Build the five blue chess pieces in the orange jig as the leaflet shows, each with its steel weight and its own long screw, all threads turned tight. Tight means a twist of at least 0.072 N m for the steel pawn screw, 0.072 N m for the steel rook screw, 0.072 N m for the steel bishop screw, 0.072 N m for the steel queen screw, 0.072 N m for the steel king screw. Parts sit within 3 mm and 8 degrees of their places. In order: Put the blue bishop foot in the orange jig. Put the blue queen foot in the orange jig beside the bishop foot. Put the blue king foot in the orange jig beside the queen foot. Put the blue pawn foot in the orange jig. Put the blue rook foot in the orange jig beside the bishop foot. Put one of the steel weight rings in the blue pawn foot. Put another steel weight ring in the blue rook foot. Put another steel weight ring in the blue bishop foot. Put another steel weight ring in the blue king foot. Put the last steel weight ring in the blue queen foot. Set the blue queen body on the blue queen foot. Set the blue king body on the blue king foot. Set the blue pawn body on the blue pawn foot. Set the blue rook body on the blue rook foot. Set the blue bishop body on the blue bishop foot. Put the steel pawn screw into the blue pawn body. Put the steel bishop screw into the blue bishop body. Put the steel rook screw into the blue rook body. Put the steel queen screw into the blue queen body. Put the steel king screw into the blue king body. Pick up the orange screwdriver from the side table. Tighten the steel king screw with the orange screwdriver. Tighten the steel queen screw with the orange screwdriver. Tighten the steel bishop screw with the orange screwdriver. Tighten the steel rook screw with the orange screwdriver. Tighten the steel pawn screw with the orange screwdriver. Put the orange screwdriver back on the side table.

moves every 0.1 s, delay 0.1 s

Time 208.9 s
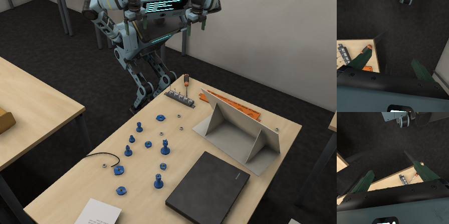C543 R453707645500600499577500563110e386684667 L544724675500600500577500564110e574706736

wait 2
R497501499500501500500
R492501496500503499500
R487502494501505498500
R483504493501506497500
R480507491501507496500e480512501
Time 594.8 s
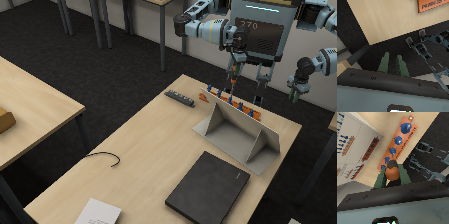C543 R585725569500600500479500598031e519677605 L669758552500600500459500591021e741677559

R500501502500443500500
R499501502500443500500
R499501501500443500500
R499501501500444501500
R498501501500444501500
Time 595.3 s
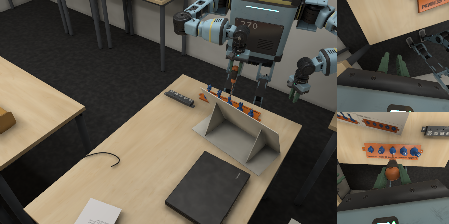C543 R585725569500600499404500527031e518674605 L669758552500600500459500591021e741678559

R498501501500447501500e499495501
R499502500500466501500
R499503500500486501500
R499506500501496500500
R499508500
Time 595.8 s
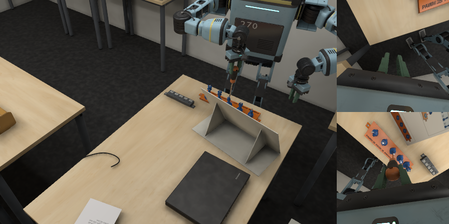C543 R585725569500600499407500464031e518673606 L669758552500600500459500591021e741677559

R498508501
hold
hold
hold
R498501501
R498494501501502502500
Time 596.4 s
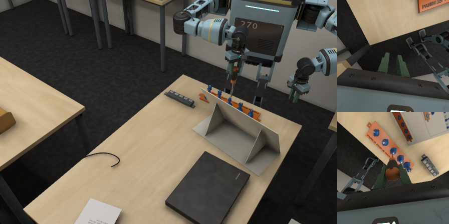C543 R585725569502600499407501463031e518674606 L669758552500600500459500591021e741677559

R500486499501506502500
R503481498500511501500
R503486498500511500500
R502495498500508500500
R501499499500504500500
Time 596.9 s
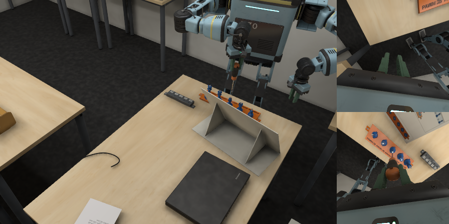C543 R586719569500600500403500475031e519670605 L669758552500600500459500591021e741677559

hold
hold
hold
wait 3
R498507500
R497513500500501499500
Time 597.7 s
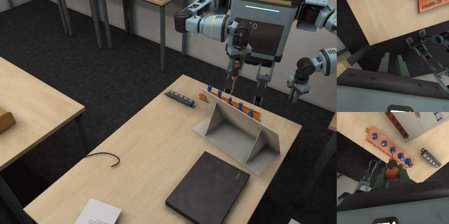C543 R586719569500600500402500479031e519670604 L669758552500600500459500591021e741677559

R498514500
R500511500
R501509500
R501507500
R500504500
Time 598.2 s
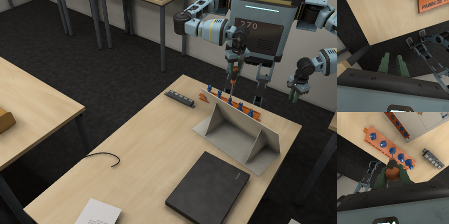C543 R585725569500600500402500479031e519674605 L669758552500600500459500591021e741677559

hold
hold
R501504501500524500500
R501504501500547500500e500503500
R501504501500555499500e500503500
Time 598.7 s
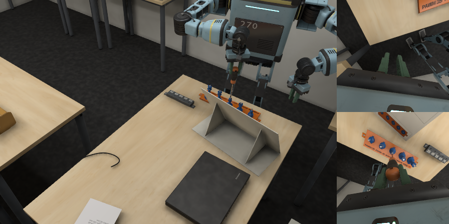C543 R585725569500600500400500504031e519674605 L669758552500600500459500591021e741677559

R501504500501556499500e501505500
R502504500501557499500e502506499
R502504499501557500500e502506499
R502504499501557500500e502507499
R502504499500557499500e502507500
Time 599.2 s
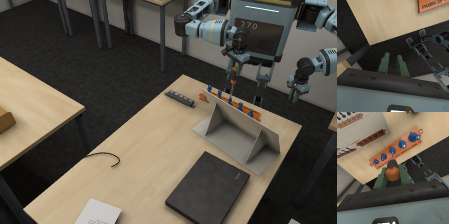C543 R586725569500600500455500589031e519676605 L669758552500600500459500591021e741678559

R501504499500557499500e501507501
R501504498500557499500e501507501
R501504498501556499500e501507500
R500504498501556499500e501507500
R500504498500557499500e501508501
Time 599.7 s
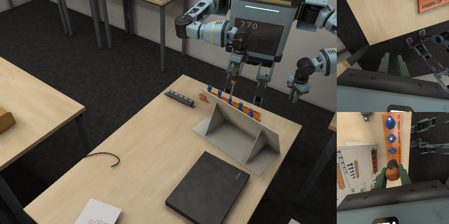C543 R586725568500600500557500582031e520678604 L669758552500600500459500591021e741678559

R500504498500557499500e501508502
R499504498500557499500e500508502
R499504498500557499500e500508502
R499504498500557499500e500509502
R498504499500556499500e500509503
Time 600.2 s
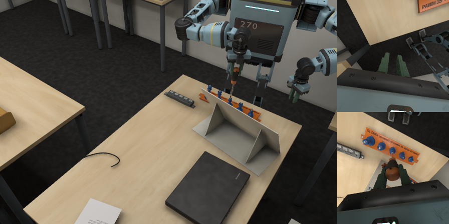C543 R586725567500600500599500489031e521681605 L669758552500600500459500591021e741678559

R498504499500557499500e499509503
R498504499500557499500e499509503
R498504500500557499500e499510503
R499503500500552499500e499507503
R500499500499528499500e498497501
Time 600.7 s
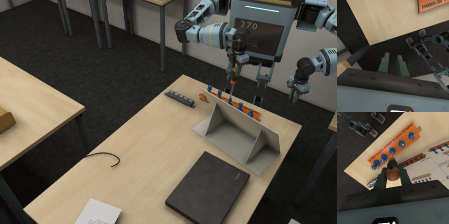C543 R585726567500600501539501408031e521685606 L669758552500600500459500591021e741678559

R500496500499500500500e496486500
R501496500499473500500e497486499
R501497499499453500500e499490498
R502500500500445500500
R502500500500444501500
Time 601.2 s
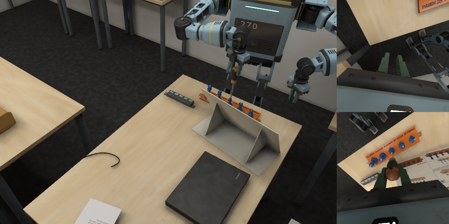C543 R585724567501600499568499427031e520681605 L669758552500600500459500591021e741678559

R502500500499444501500
R502500500499443501500
R501500501500443501500
R501500502500444500500e499492500
R501500502499444500500
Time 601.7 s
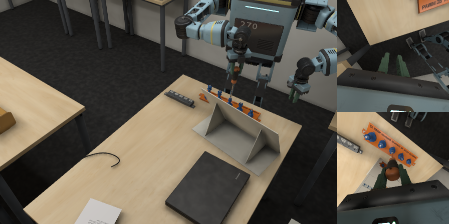C543 R586724567500600500597500526031e521679604 L669758552500600500459500591021e741678559

R501499502499443501500
R500500502500443501500
R500500502500444501500
R499500502499444500500
R499500502499443500500
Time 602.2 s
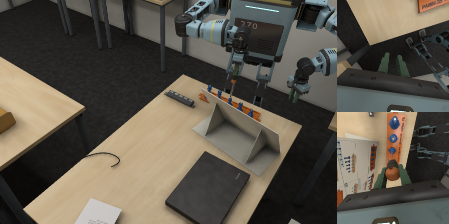C543 R587724568500600500523500597031e520676604 L669758552500600500459500591021e741677559

R498500501499444501500e498494501
R498500501499444501500
R498500500500444500500
R498500500500443500500
R498500500499443501500
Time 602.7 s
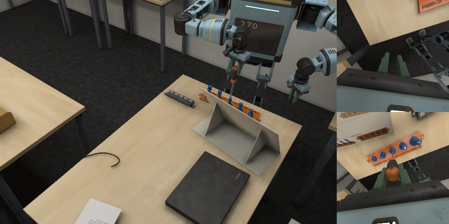C543 R586724569500600500425500566031e519674605 L669758552500600500459500591021e741677559

R499500500499443501500
R499500499499444500500e499494500
R499500499500447500500
R499500499500466500500
R500501500500486500500
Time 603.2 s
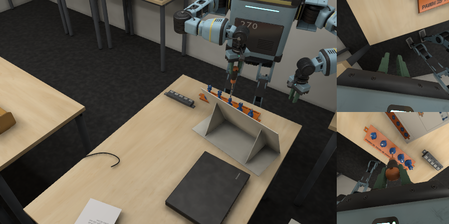C543 R585724569500600500404500470031e518672605 L669758552500600500459500591021e741677559

R500504500
R500506500500499500500
R500504500
R500504500
hold
hold
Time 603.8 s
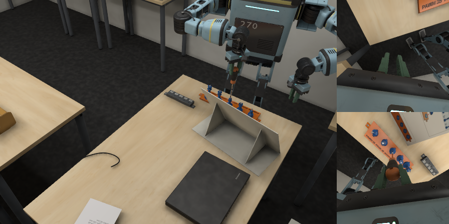C543 R585725568500600500407500464031e518673605 L669758552500600500459500591021e741677559

R501504500500523500500
R501504501500547500500
R501504501500555500500
R502504501500556499500e501503500
R502504500500556499500
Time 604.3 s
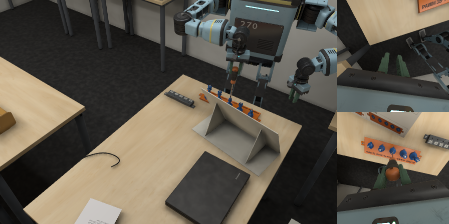C543 R585725569500600500404500528031e519674605 L669758552500600500459500591021e741678559

R502504500501556499500
R502504499501556499500
R502504499501556499500
R502504499501556499500e501504499
R501504499501556499500
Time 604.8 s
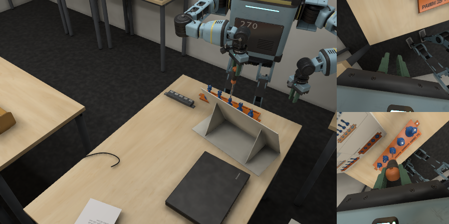C543 R586725569500600500477500597031e520677605 L669758552500600500459500591021e741677559

R501504498501556499500
R501504498500556499500
R501504499500555499500
R500504498500555499500e500505501
R500503498501556499500e500504501
